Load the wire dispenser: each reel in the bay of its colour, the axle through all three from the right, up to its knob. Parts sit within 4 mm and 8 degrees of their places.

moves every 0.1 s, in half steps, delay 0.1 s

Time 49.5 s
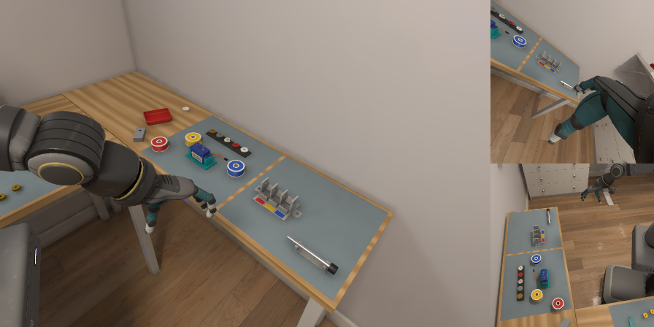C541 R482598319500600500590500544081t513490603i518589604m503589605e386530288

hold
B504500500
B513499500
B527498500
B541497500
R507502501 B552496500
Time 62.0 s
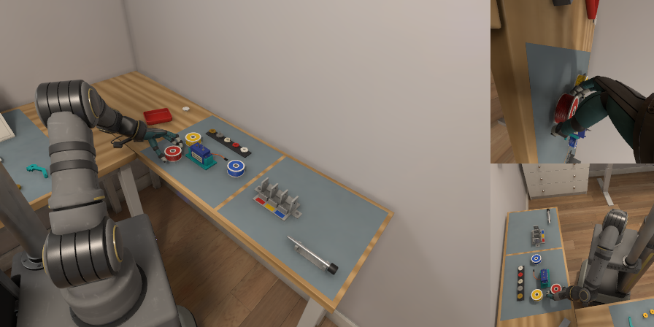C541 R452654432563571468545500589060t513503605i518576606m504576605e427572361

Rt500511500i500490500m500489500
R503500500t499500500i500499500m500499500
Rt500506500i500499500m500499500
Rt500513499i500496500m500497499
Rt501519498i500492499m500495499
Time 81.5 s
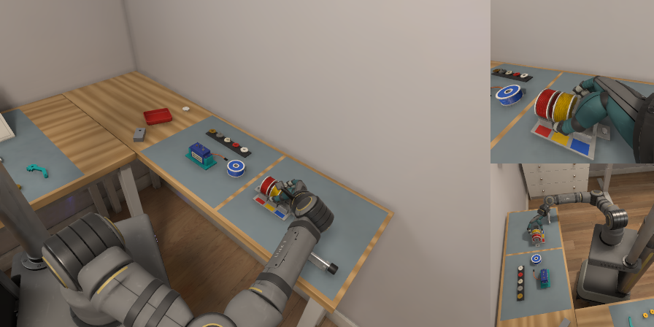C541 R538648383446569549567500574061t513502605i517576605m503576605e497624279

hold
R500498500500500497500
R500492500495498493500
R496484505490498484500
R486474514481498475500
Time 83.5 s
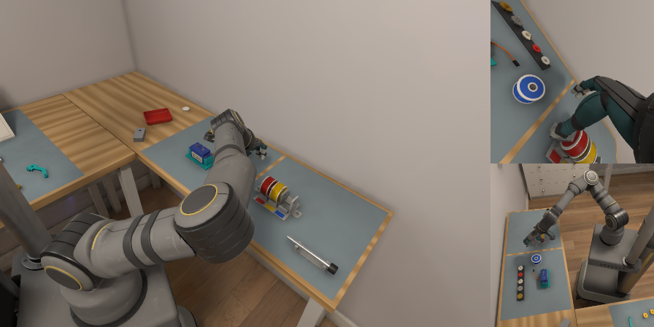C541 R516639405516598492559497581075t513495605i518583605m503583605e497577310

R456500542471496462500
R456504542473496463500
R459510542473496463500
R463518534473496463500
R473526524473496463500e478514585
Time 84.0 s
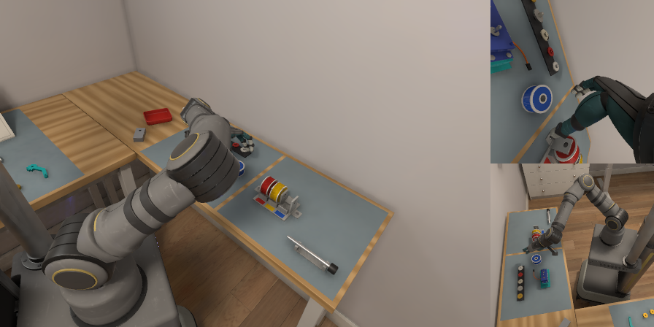C541 R508639413542587474556498583075t513495605i518583605m503583605e491573331

R483530515475496467500
R492528507480496474500
R496520502487498482500
R498510499493498489500
hold
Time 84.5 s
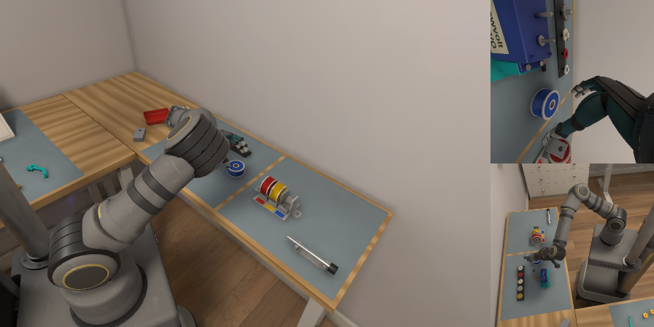C541 R505644416559572463553500584075t513495605i518583605m503583605e488576342

hold
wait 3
R502500497
hold
hold
hold
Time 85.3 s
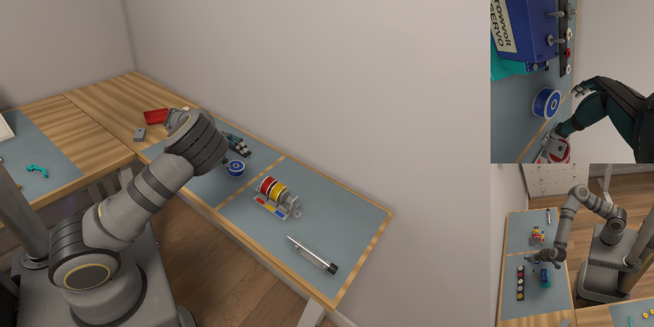C541 R505644415560571463553500585075t513495605i518583605m503583605e488576342

R501506498
R501514498
R501528498
R501538498t500503500i500497500m500497500
R501542498i500498500m500499500
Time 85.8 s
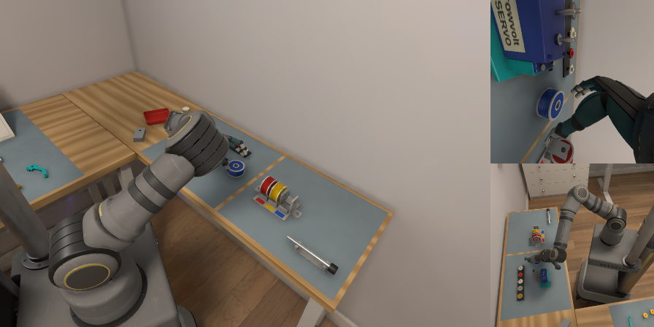C541 R506648415560571463553500585074t513496605i518582605m503582605e488578343

R501538498t500508501i500495501m500497500
R500528500t500503500i500496500m500496500
R501518498t500507500i500491500m500490500
Rt500509499i500491499m500488500
Rt500510500i500490500m500488500
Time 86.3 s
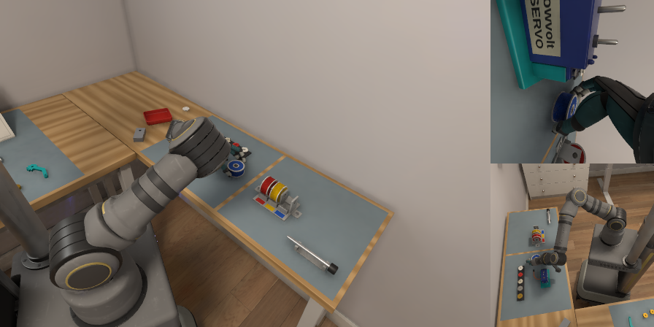C541 R506654415560571463553500585055t513505605i517572605m503573605e489580345

Rt500509500i500496500m500495500
Rt500502500i500498500m501500500
Rt500509499i500495499m501498499
Rt501516499i500490499m500495499
R500498500t501517499
R501494498500500503500t501518498i500488499m500493499
R501486498505502509500
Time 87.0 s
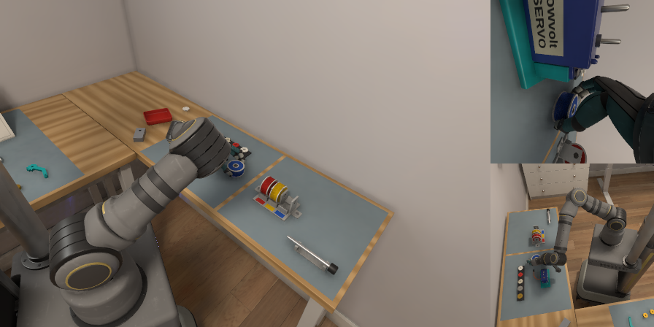C541 R505654415560571463553500585050t513508605i518570605m503570605e489580345

R502476497515502520500e514488463
R504468495523504529500t500517498e520486447
R504464495527504534500
R504464495529504538500
R502464494529504538500
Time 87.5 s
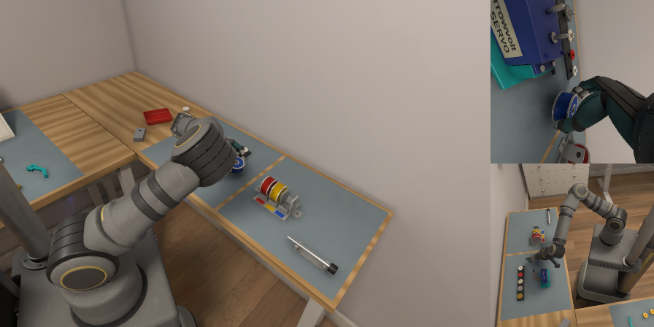C541 R505649415544586473555498583050t513508605i518570605m503570605e492577335

R502464494530504539500
R502464491530504539500
R501464493530504539500e523510429
R499466492529504538500
R497468490529504538500
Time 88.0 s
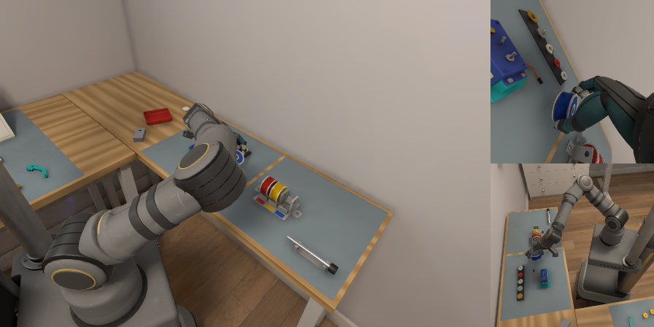C541 R504642415517598492558497581050t513508605i518570605m503570605e497578320

R499468489529504538500
R499468489530504539500
R499470489530504539500
R497470490530504539500
R497470490529504538500
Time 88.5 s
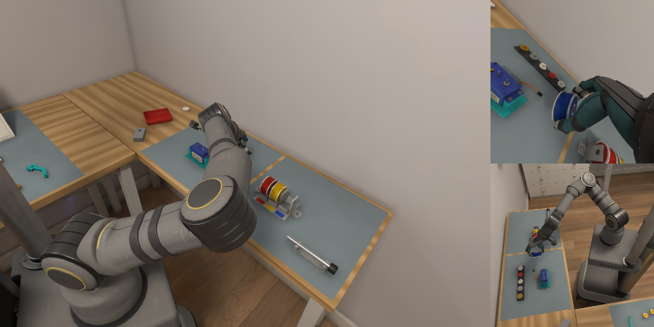C541 R503636413489599513562496579050t513508605i518570605m503570605e500583307

R499470489529504538500e515550446
R500472487529504538500
R501474486530504539500
R505476484530504539500t502517498i499488499
R509482482530504539500
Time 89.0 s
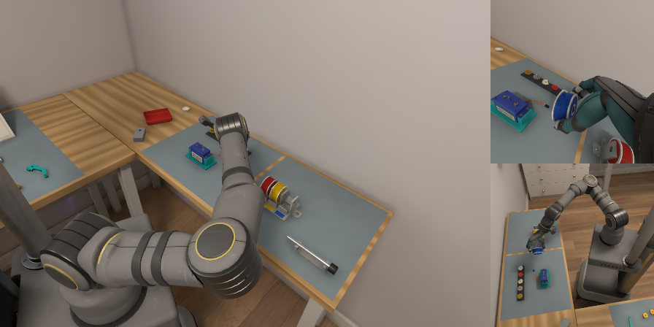C541 R502630412464587534565497576050t513507605i518570605m503570605e502594296

R515492481529504538500
R517498482525504533500
R514502488520502526500
R509502492512502517500
hold
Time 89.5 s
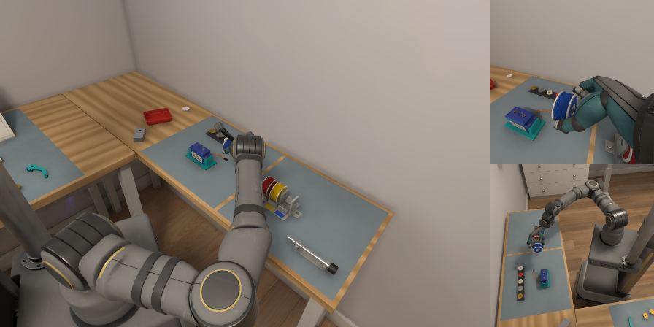C541 R504628409447570548567499574050t514507605i517570605m503569605e503607288

hold
hold
B501499500
B503493500
B509482500
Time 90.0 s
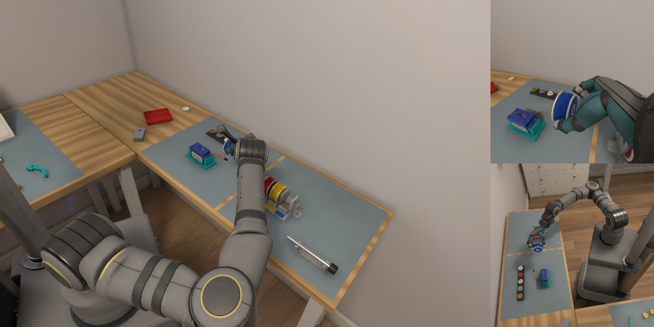C541 R504629409446569548567500574050t514507605i517570605m503569605e503607287

B515468500
B521456500
B525448500
B528443500
B529441500
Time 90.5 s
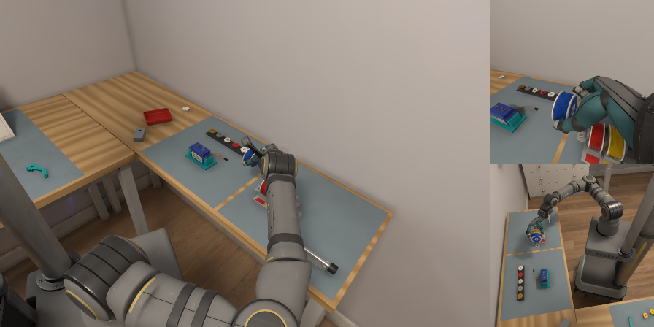C541 R523629393446569549567500574050t514507605i517570605m503569605e522607273

B527444500
B524450500
B519460500
B514472500
Rt500518498 B507486500
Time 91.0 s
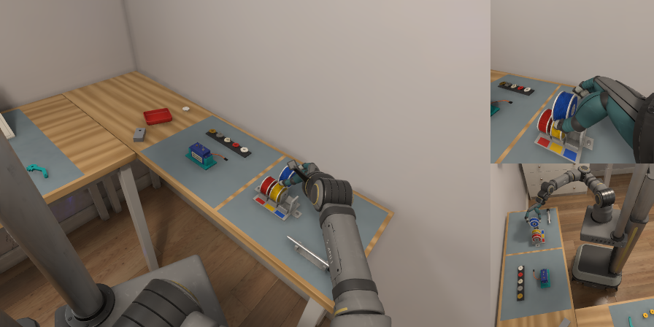C541 R544629377446569549567500574050t514507605i517570605m503569605e542607257

hold
hold
hold
hold
hold
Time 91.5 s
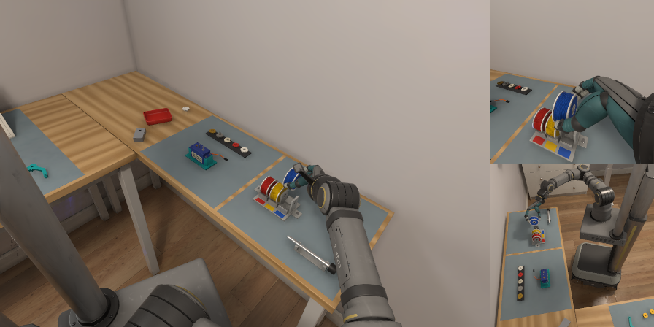C541 R544629377446569548567500574050t513507605i517570605m503569605e543607256

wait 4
R500506500
R501514498
R503526500
R503534500502500501500
R503538500
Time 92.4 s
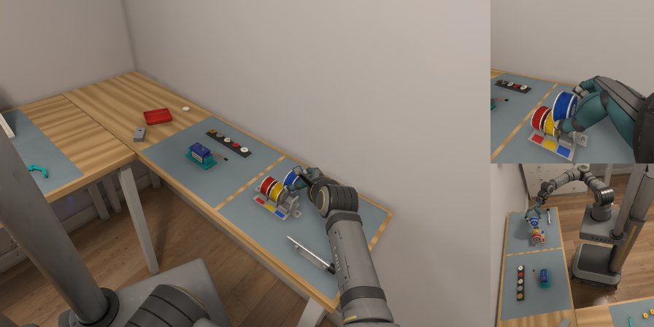C541 R544632377446569549567500574050t513507605i517570605m503569605e543609256

R500538500
R501536498
R500536500
R501542498
R500546500
